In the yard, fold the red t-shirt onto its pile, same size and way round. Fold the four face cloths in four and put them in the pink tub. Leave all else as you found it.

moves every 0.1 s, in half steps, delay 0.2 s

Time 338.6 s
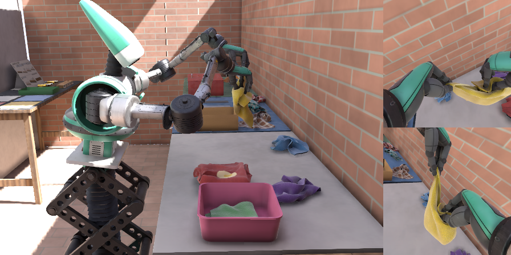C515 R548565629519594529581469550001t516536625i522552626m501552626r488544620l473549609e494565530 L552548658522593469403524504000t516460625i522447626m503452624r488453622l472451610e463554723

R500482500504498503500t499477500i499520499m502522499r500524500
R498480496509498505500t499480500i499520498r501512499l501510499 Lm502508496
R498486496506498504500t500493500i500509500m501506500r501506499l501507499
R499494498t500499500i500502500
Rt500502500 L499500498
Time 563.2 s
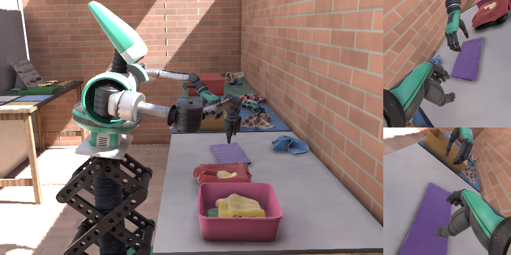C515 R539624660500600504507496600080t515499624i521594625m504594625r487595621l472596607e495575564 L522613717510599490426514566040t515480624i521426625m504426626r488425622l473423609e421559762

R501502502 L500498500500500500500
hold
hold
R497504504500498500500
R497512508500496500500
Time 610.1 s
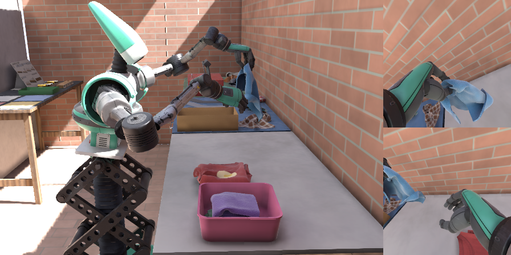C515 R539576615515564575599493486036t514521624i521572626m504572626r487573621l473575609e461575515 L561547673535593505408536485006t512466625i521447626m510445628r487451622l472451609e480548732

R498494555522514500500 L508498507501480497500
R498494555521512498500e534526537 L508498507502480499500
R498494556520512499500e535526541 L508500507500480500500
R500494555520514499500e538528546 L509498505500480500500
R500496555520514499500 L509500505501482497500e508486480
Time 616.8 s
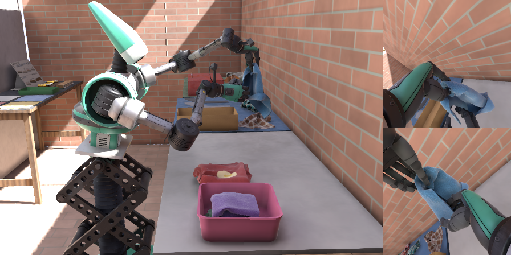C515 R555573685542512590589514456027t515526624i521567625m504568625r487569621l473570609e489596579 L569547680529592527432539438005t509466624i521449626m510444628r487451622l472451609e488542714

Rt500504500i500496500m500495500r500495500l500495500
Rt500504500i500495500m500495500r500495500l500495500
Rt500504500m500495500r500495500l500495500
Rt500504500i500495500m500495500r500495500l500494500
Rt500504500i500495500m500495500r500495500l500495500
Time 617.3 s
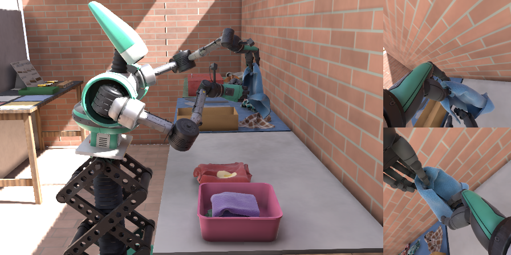C515 R555573685542512590589514456013t515532624i521561625m504560625r487561621l473562609e489596579 L569547680529592527432539438005t509466624i521449626m510444628r487451622l472451609e488542714

Rt500504500i500495500m499495500r500495500l500494500
Rt500504500i500495500m499495500r500495500l500494500
Rt500504500i500495500m500495500r500495500l500494500
Rt500506500i500494500m500494500r500495500l500495500
Rt500507500i500493499m500494500r500495500
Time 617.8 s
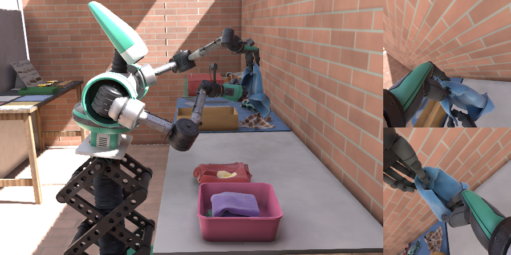C515 R555573685542512590589514456002t515537625i521555626m504553626r487553622l472553610e489596579 L569547680529592527432539438005t509466624i521449626m510444628r487451622l472451609e488542714

Rt500507499i500495499m500498499r500496500
Rt501521493i499488496m501493497
Rt503535484i498481492m502489494
Rt505544476i497476488m502486492
hold
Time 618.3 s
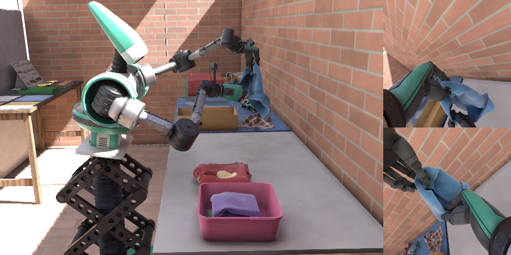C515 R555573685542512590589514456000t515537626i521552626m504551627r487547622l472549610e489596579 L569547680529592527432539438005t509466624i521449626m510444628r487451622l472451609e488542714

hold
Rt505541477
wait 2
Li498521490m495515492
Lt509470487i499514494m495511494r500500499l498495501
Lt507493497i500495500m496496497r500487500l498483502
Lt507512500i499480499m498484497r499478500l500477501
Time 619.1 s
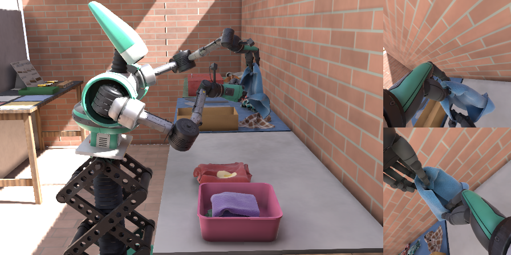C515 R555573685542512590589514456000t515540625i522552626m502549626r487547622l472549610e489596579 L569547680529592527432539438005t509466624i521448626m509444628r487451622l472451609e488542714

Lt507516501i499480500m498484498r500475500l501482500
Lt505517500i499481498m498485498r501485499
Lt501508500i500492499m499494499l501494499
Lt500502500i500498500m500499500
Lt499499501
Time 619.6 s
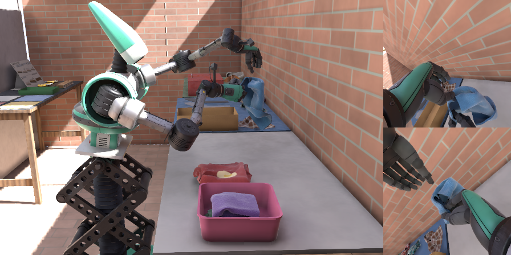C515 R555573685542512590589514456000t515540625i522552626m502549626r487547622l472549610e489596579 L569547680529592527432539438038t516480624i521427626m504426625r487425622l472427610e488542714

Lt499498500
Li500501500
hold
R499500498
R500496491498498501500 L498498514497506499500
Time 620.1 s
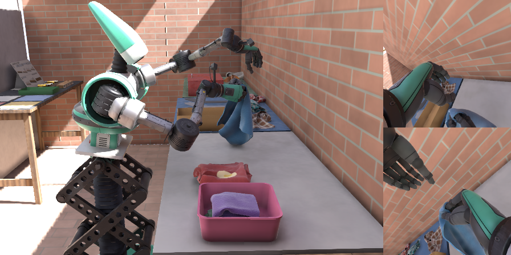C515 R555573685542512590589514456000t515540625i522552626m502549626r487547622l472549610e489596579 L569547680529592527432539438041t515481624i521425626m504425625r488425621l472423609e488542714

R498494483494498501500 L499496530495516498500
R499488476489498501500e509480473 L498494546491524500500
R499486471487496500500e509474469 L496494555491528500500
R501484466483496502500e508472467 L496496560488528499500
R500482464480496501500e509472469 L495498558488530499500
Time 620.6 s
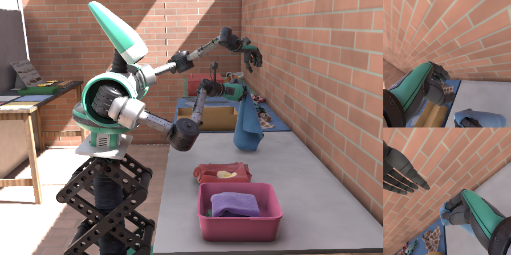C515 R555572682541516590589512457000t516540625i522552626m502549626r487547622l472549610e490594575 L570547685531593521427538443040t515480624i521425626m504425625r488425621l472423609e486544722

R500482464479498502500e510470471 L495498554487528500500
R501480466479498502500e510466475 L495498549487526500500
R504476467477498502500 L492498544487524500500
R504476467475498503500 L491504540487522500500
R504474467472498502500 L490506538484520499500
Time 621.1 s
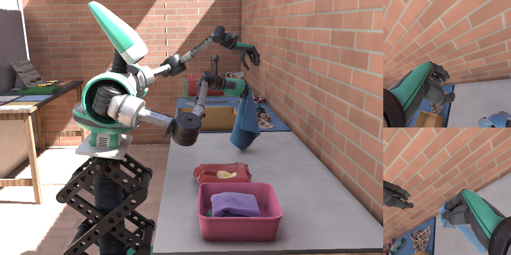C515 R556568673539532587590506457000t516540625i522552626m502549626r487547622l472549610e493587567 L569546698535594503415533460040t515480624i521425626m504425625r488425621l472423609e475550738

R506472466470500503500 L489510537485520501500
R508470467469500504500 L488514535485518501500
R507468470467500505500 L487518533485518501500
R507468470464502504500 L484520532485518501500
R508468471464502504500e506440508 L484522530485516501500
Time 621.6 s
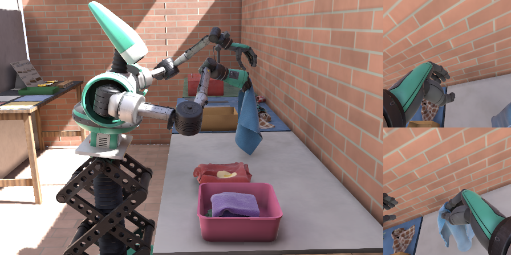C515 R557562663537553576591498458000t516540625i522553626m502549626r487547622l472549610e495576564 L566549707534593485408529472040t515480624i521425626m504425625r488425621l472423609e465555748

R509470473464502504500e505440511 L484524526483514502500
R509470473465504506500e503444514 L484524521483514502500e463508520
R510472475467504505500 L484524517485514501500
R509472478467504505500m503489494 L484520512485514501500
R508478480467506505500t504540478 L481524507484514503500
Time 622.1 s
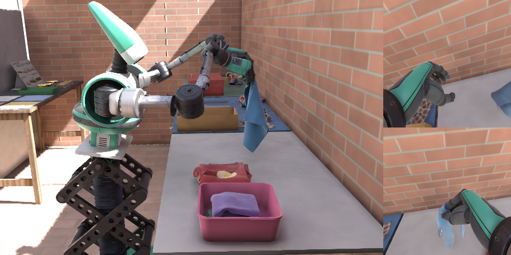C515 R559556655535576555590489458000t516540625i522553626m502549626r487547622l472549610e496561567 L562555714529590467405524482040t515480624i521425626m504425625r488425621l472423609e456560754

R507478483469506504500 L482524504484512503500
R509478482469506504500m499487493 L481524502486512503500
R508480485469506504500 L481524502486512503500
R509482487469508504500 L479524502484512503500
R509482487469508504500 L479526502484512503500
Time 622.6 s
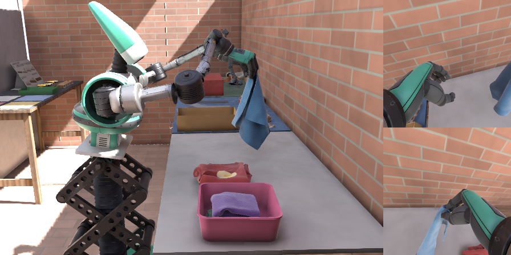C515 R562550649533590529589481458000t517540625i522553626m506550626r487547622l472549610e496550573 L557561715523585452403521491040t515480624i521425626m504425625r488425621l472423609e448562757

R509482487469508504500m501488493 L477528502487510504500
R510482488469508504500 L477528502487510504500
R510484488469508504500 L477528502485510505500
R511486490469508504500e482464545 L477530502484510503500
R510488493473508504500e478460542 L477528502486508503500
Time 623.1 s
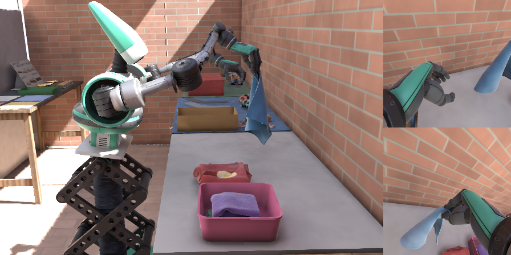C515 R564546644530595501587473459000t517540625i522553626m505549626r487547622l472549610e493541583 L551567715515578440402517498040t515480624i521425626m504425625r488425621l472423609e442563759

R506488495475508503500e476462543 L479524502488506503500
R505492496481506502500e484480535 L482520500491506504500
R505494496486506503500e485488529 L487516502493504503500
L494508501496502500500
R502498499497500499500
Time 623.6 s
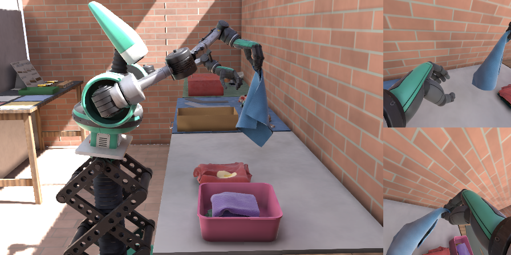C515 R566543641526594477585467460000t517541625i522553626m505549626r487547622l472549610e488533594 L546574715508571430401514503040t515480624i521425626m504425625r488425621l472423609e436564760

hold
hold
hold
hold
hold
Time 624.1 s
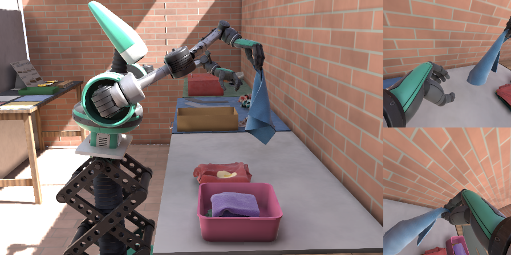C515 R567542641525593473585466460000t517541625i522553626m505549626r487547622l472549610e488532596 L545575715508570429401514504040t515480624i521425626m504425625r488425621l472423609e435564761

hold
hold
hold
hold
hold
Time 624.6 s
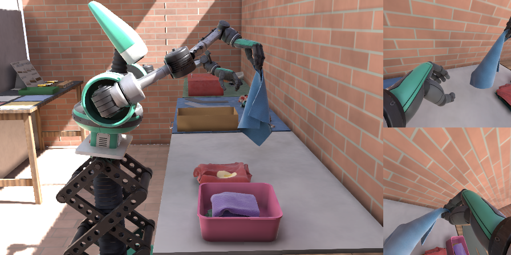C515 R567542641525593473585466460000t517541625i522553626m505549626r487547622l472549610e488532596 L545575715508570429401514504040t515480624i521425626m504425625r488425621l472423609e435564761

hold
hold
hold
hold
hold
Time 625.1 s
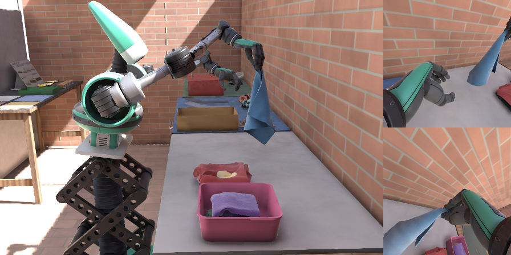C515 R567542641525593473585466460000t517541625i522553626m505549626r487547622l472549610e488532596 L545575715508570429401514504040t515480624i521425626m504425625r488425621l472423609e435564761

hold
hold
hold
hold
hold
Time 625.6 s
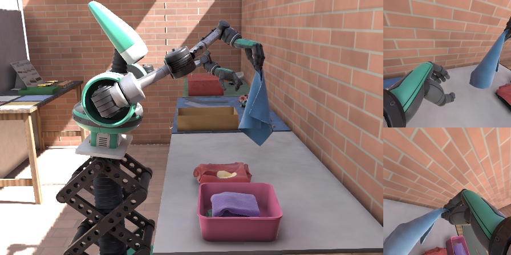C515 R567542641525593473585466460000t517541625i522553626m505549626r487547622l472549610e488532596 L545575715508570429401514504040t515480624i521425626m504425625r488425621l472423609e435564761

hold
hold
hold
hold
hold
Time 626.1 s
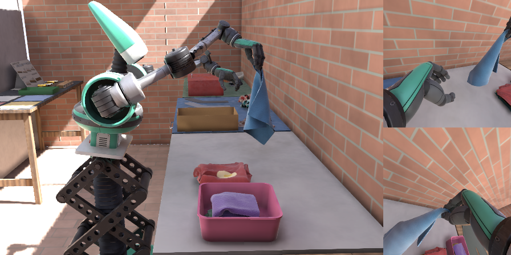C515 R567542641525593473585466460000t517541625i522553626m505549626r487547622l472549610e488532596 L545575715508570429401514504040t515480624i521425626m504425625r488425621l472423609e435564761

hold
hold
hold
hold
hold
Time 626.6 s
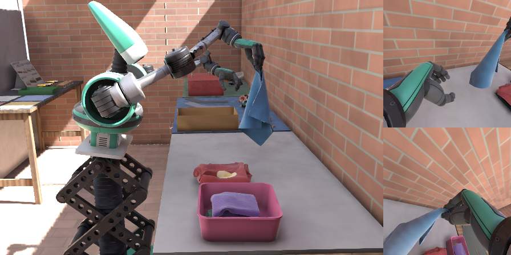C515 R567542641525593473585466460000t517541625i522553626m505549626r487547622l472549610e488532596 L545575715508570429401514504040t515480624i521425626m504425625r488425621l472423609e435564761

hold
hold
hold
hold
hold
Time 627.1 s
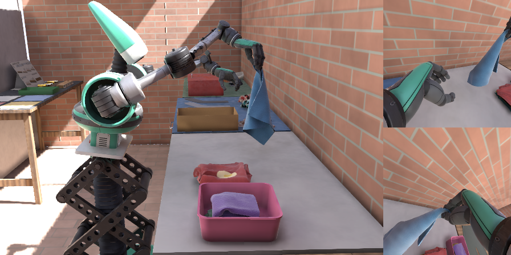C515 R567542641525593473585466460000t517541625i522553626m505549626r487547622l472549610e488532596 L545575715508570429401514504040t515480624i521425626m504425625r488425621l472423609e435564761

hold
hold
hold
hold
hold
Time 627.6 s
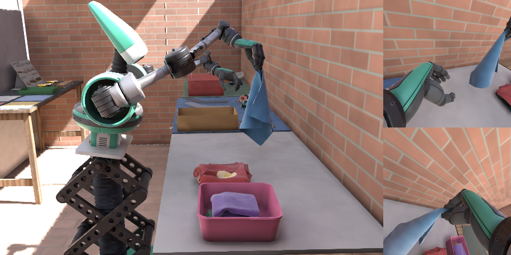C515 R567542641525593473585466460000t517541625i522553626m505549626r487547622l472549610e488532596 L545575715508570429401514504040t515480624i521425626m504425625r488425621l472423609e435564761

hold
hold
hold
hold
hold
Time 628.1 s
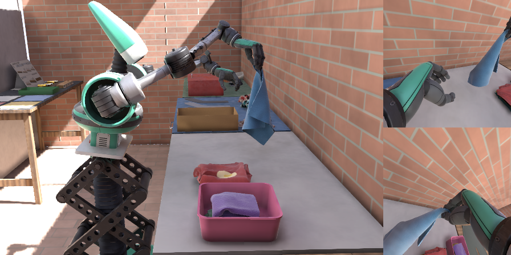C515 R567542641525593473585466460000t517541625i522553626m505549626r487547622l472549610e488532596 L545575715508570429401514504040t515480624i521425626m504425625r488425621l472423609e435564761

hold
hold
hold
hold
hold
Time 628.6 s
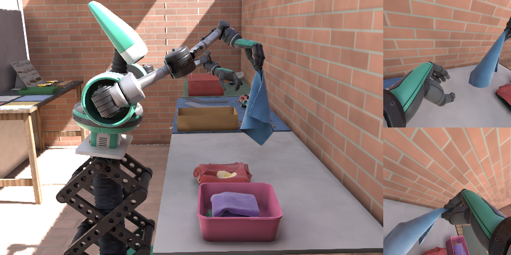C515 R567542641525593473585466460000t517541625i522553626m505549626r487547622l472549610e488532596 L545575715508570429401514504040t515480624i521425626m504425625r488425621l472423609e435564761

hold
hold
hold
hold
hold
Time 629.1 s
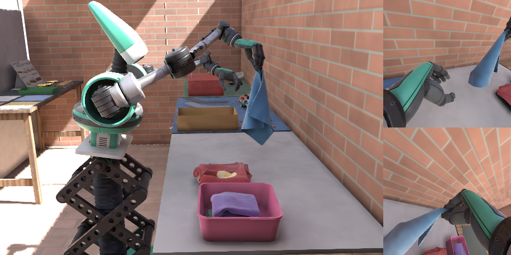C515 R567542641525593473585466460000t517541625i522553626m505549626r487547622l472549610e488532596 L545575715508570429401514504040t515480624i521425626m504425625r488425621l472423609e435564761

hold
hold
hold
hold
hold
